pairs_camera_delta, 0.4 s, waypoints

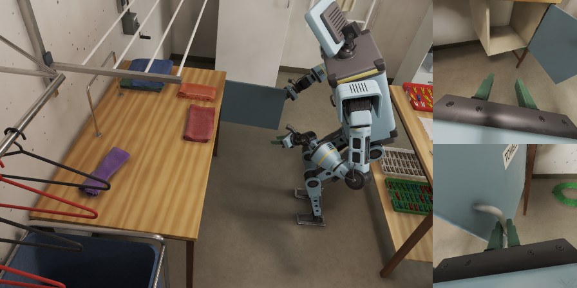R 433 -298 2350, -81 55 21, -29 -68 68, 10. L 331 -23 1894, -65 2 76, 66 -47 58, 46. Base. Camera 1994, 6 -72 -69

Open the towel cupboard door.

R: position x=+1 y=-36 z=+37 rotation rx=-0.2 ry=-0.1 rz=-1.2 grip=-2 | L: position x=+0 y=+0 z=+0 | base forward=+0 left=+0 turn_left=+0.0
